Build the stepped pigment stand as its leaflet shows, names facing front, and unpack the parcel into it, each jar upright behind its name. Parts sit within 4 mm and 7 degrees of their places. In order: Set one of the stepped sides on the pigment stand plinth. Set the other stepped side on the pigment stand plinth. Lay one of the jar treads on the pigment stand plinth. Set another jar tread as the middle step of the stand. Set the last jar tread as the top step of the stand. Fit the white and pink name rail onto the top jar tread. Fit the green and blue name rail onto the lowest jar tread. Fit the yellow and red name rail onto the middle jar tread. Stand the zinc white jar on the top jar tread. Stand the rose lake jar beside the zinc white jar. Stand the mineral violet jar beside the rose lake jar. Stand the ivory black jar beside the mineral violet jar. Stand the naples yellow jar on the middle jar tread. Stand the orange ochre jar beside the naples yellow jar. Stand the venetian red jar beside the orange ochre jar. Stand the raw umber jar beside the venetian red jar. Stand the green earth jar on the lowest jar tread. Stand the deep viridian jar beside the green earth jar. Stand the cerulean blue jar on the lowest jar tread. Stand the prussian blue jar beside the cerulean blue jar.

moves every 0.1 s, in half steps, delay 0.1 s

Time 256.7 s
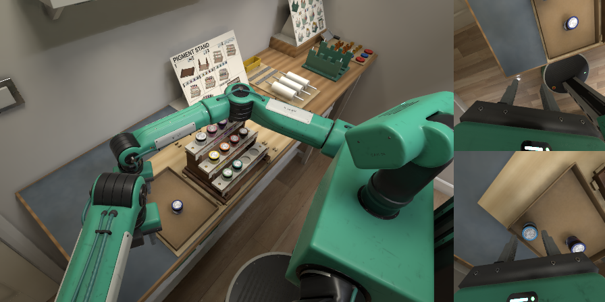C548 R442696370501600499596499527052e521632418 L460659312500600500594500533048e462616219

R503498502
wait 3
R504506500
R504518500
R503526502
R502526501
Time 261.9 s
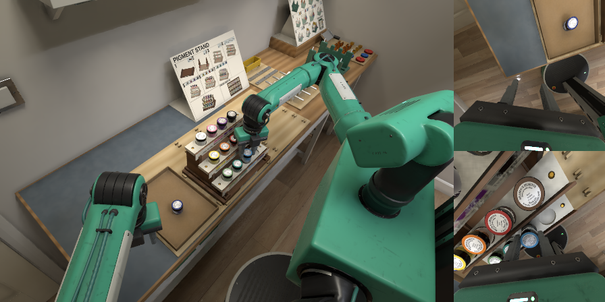C548 R533687410501600499594499533037e602629472 L461659312500600500594500533048e462615219

hold
hold
hold
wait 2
R499498497
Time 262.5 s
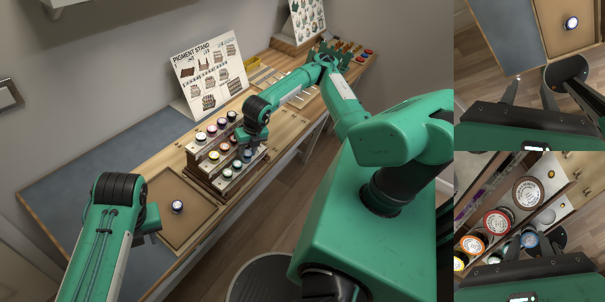C548 R534687410501600499594499533037e602629472 L461659312500600500594500533048e462615219

hold
hold
hold
R503506499
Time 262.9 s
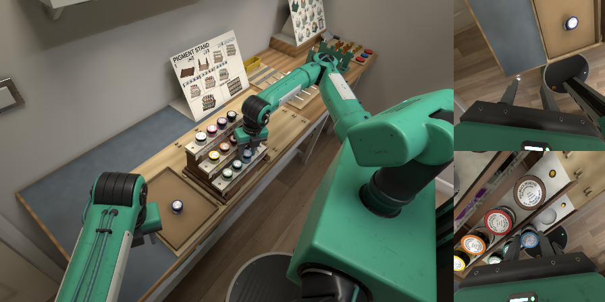C548 R533687410501600499594499533037e602629472 L461659312500600500594500533048e462615219

R501514498
R500514500
R500508500500500500510
R503502499500500500509
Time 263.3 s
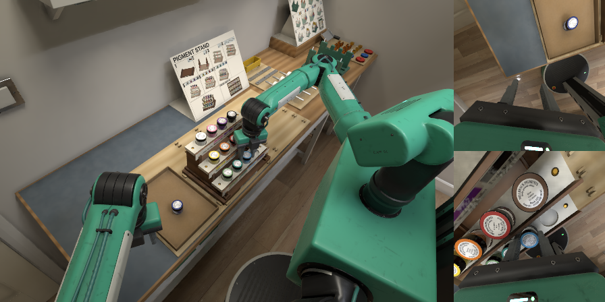C548 R533690410501600499594499533046e602630472 L461659312500600500594500533048e462615219

hold
hold
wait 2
R501482498 L498490492
R501462498 L494484482
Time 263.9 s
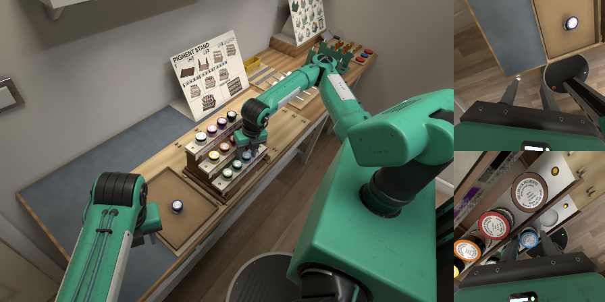C548 R533690410501600499594499533046e602630472 L461659312500600500594500533048e462615219

R498434496e497468498 L483486466
R490414489500500500510e484458495 L475490452
R470414472e451454489 L477500453
R449430457500502500500 L484510469
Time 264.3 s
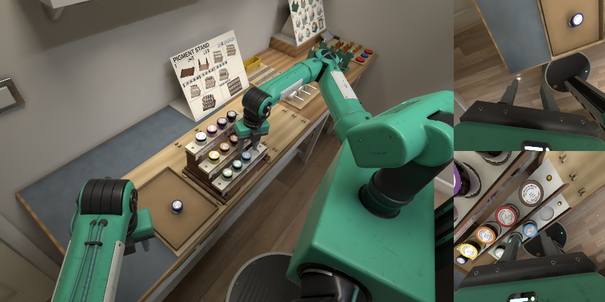C548 R531675408501600499594500533056e597621471 L456656304500600500594500533048e466617211

R432458447 L491512485
R423482439500502500500 L498508496
R419500434500502500500 L503504499
R419512434499502502500e395494457
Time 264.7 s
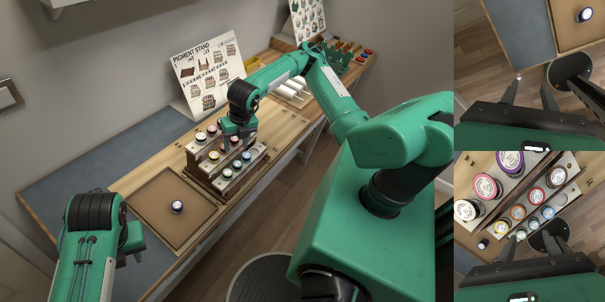C548 R518667398501600499595499532056e580617466 L454658301500600500594500533048e467619210

R422522436499504502500e401498451
R424530437
R423536439499502502500
R424542440
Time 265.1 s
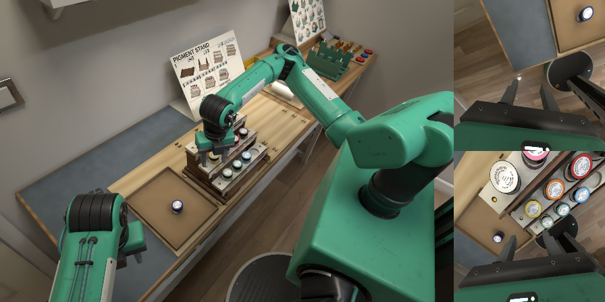C548 R498673381502600499595499530056e553617453 L454659301500600500594500533048e467619210

R428548442501502503500
R430552443501502503500
R434558448499502502500
R443560456499502502500e449532450
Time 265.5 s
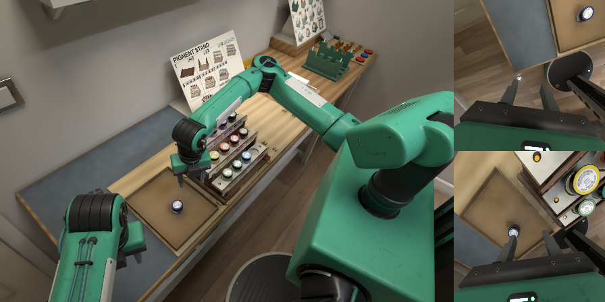C548 R481683368502600500596499528056e537624440 L454659301500600500594500533048e467619210

R462556470e463526461 L503498502
R479546485
R493530496
R500512500
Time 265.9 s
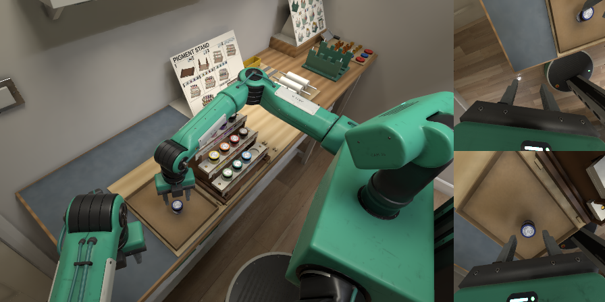C548 R474695362502600499596499527056e531628434 L454659301500600500594500533048e467619210

R502504501
hold
hold
hold
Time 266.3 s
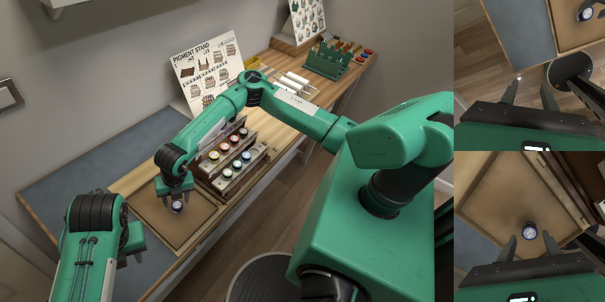C548 R473696362501600499596499528056e531629434 L454659301500600500594500533048e467619210

hold
hold
R503498502
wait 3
R503508502
R503520502
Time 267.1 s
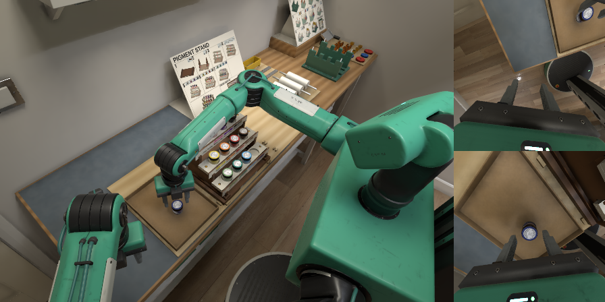C548 R474697362501600499596499528056e532629434 L454659301500600500594500533048e467619210

R503526502
R503526499
R503518499
R503508499
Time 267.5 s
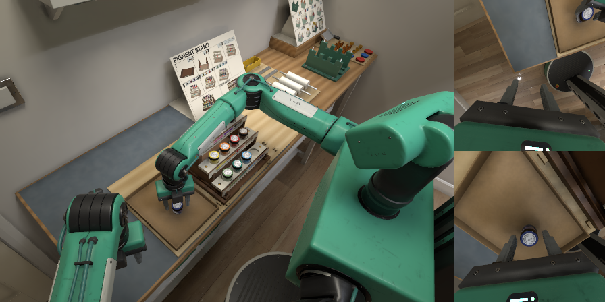C548 R474702362501600499596499528056e531632434 L454659301500600500594500533048e467619210

R502502501
hold
hold
R504498500500502500460
R504498500500502500460
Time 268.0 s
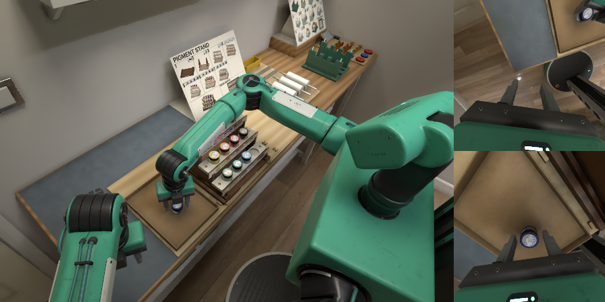C548 R474703362501600499596499528056e531632434 L454659301500600500594500533048e467619210

R502498501500500500460
R502498501500500500490
R502498501500500500490
R503498499500500500490
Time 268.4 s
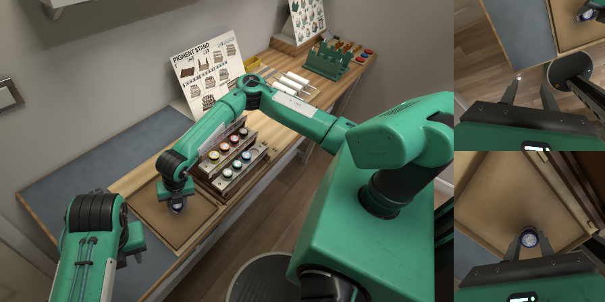C548 R474703362501600499596499527037e531632434 L454659301500600500594500533048e467619210

hold
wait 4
R502482501
R503462502
R512434507
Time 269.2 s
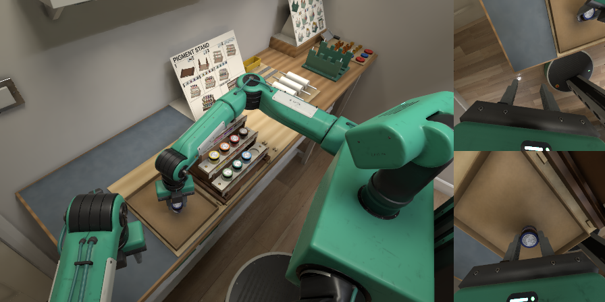C548 R474699362501600499596499527037e531631434 L454659301500600500594500533048e467619210

R522412518
R538408530500498500500
R552416541
R561426549500498500500
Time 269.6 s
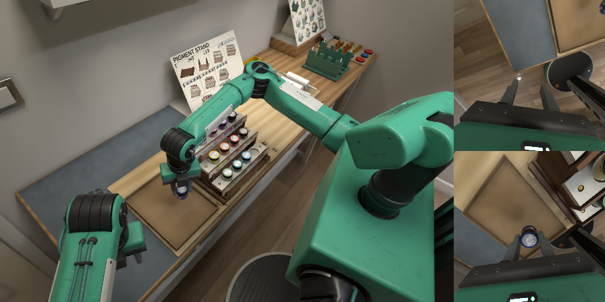C548 R481680368501600499596500528037e539621441 L454659301500600500594500533048e467619210

R567436555
R573444561e573472554
R576452563500498500500e578476553
R580460565
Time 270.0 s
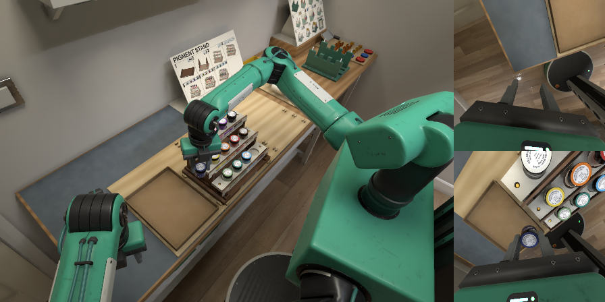C548 R496668381500600499596500529037e555614454 L454659301500600500594500533048e467619210

R581466566501498498500
R583474567501498498500
R585480568501496498500
R585488568e604506538
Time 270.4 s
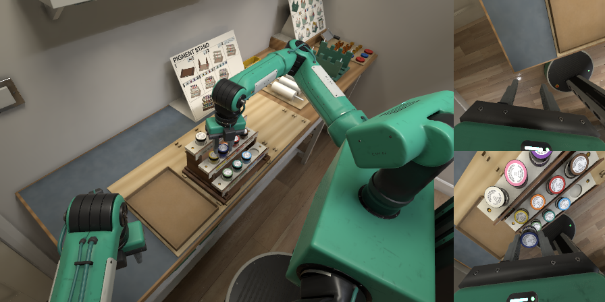C548 R511662394500600499595500530037e570614462 L454659301500600500594500533048e467619210

R585496568
R585506568498498499500
R583518567
R576538563501498498500
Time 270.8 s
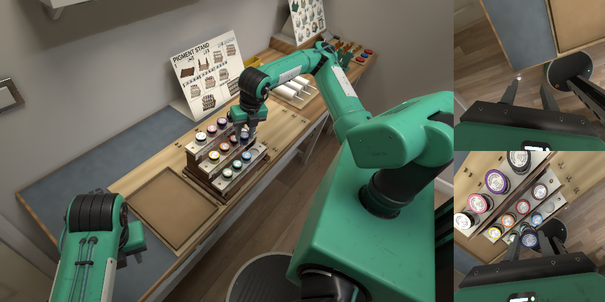C548 R529662409500600499595500532037e595618470 L455659301500600500594500533048e467619210

R567556555
R549574539e574534501
R529582522
R514572508500498500500
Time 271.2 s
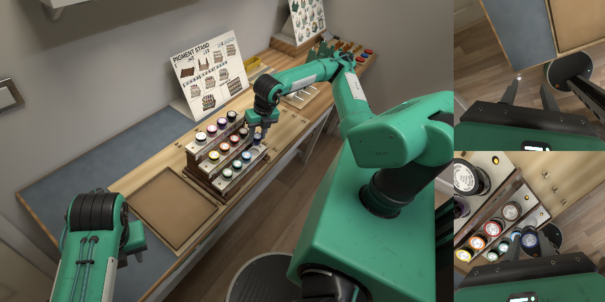C548 R542679420501600499594499533037e619628472 L455659301500600500594500533048e467619210

R503552502
R501528498
R501512498
R503504499
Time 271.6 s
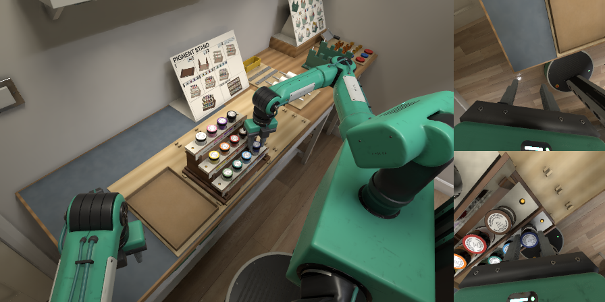C548 R543687421501600499594499534037e620631472 L455659301500600500594500533048e467619210

hold
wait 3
R501498498
R499498497
hold
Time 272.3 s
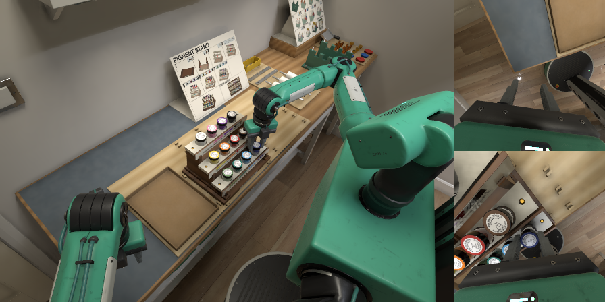C548 R543687421501600499594499534037e620631472 L455659301500600500594500533048e467619210

hold
hold
R501508498
R501516498
R501514498
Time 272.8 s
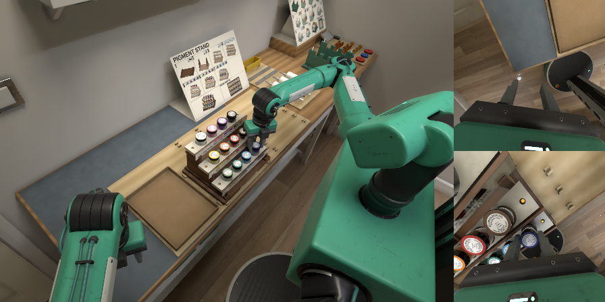C548 R542689420501600499594499534037e619632472 L455659301500600500594500533048e467619210

R501508498500500500510
R501502498500500500509
hold
hold
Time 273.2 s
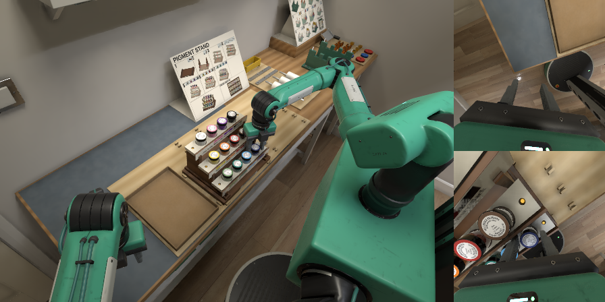C548 R542690420501600499594499534046e619632473 L455659301500600500594500533048e467619210

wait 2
R503486499
R503470499
R503446499
R506426501
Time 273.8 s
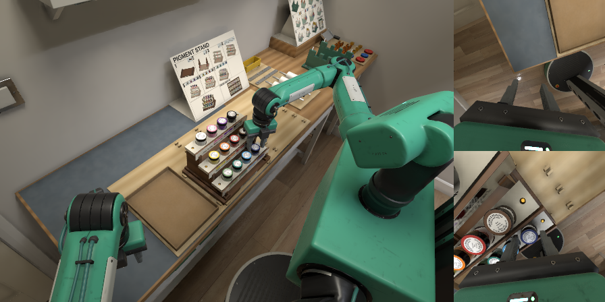C548 R542684420501600499594499534046e620630472 L455659301500600500594500533048e467619210

R519416511e519474495
R532416524500500500534e542474493
R541420532
R549426535
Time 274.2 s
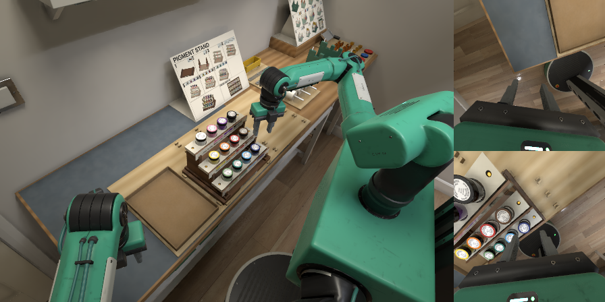C548 R548666425501600499594500534067e628626471 L455659301500600500594500533048e467619210

R553430540
R555434541
R553444540
R550452538
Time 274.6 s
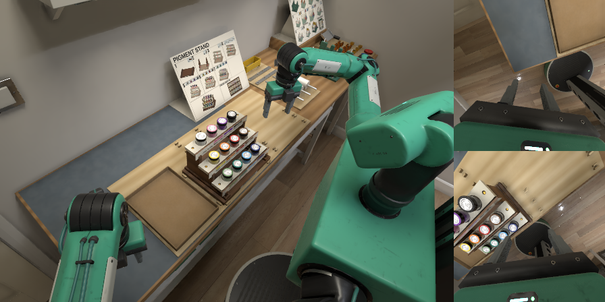C548 R560651434500600499594500534080e641627468 L455659301500600500594500533048e467619210

R539468528
R526486518
R514498508
R504504500
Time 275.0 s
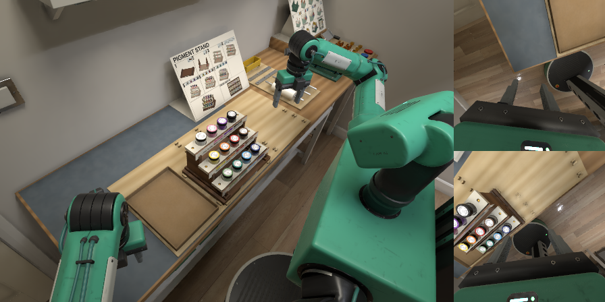C548 R566647439501600499594500534080e647628466 L455659301500600500594500533048e467619210

R501504498
R501502498
hold
hold
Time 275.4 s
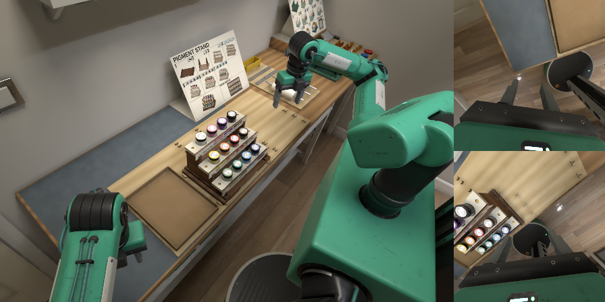C548 R566648439501600499594500534080e647629466 L455659301500600500594500533048e467619210

hold
hold
hold
hold
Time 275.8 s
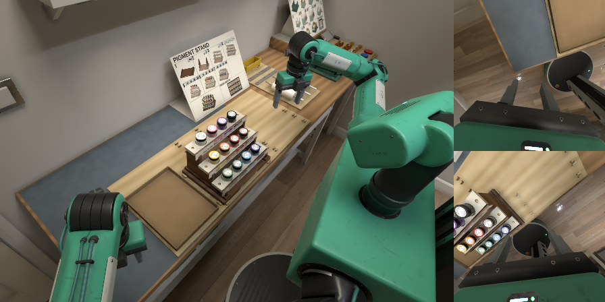C548 R566648439501600499594499534080e647629466 L455659301500600500594500533048e467619210

hold
hold
hold
hold
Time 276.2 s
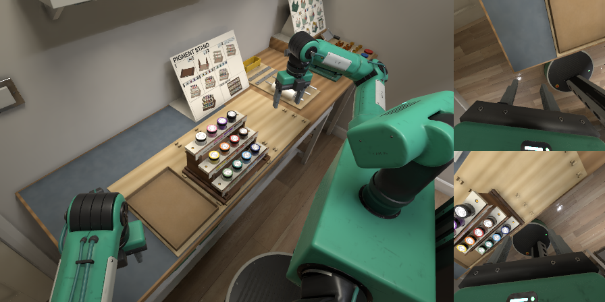C548 R566648439501600499594500534080e647629466 L455659301500600500594500533048e467619210

done
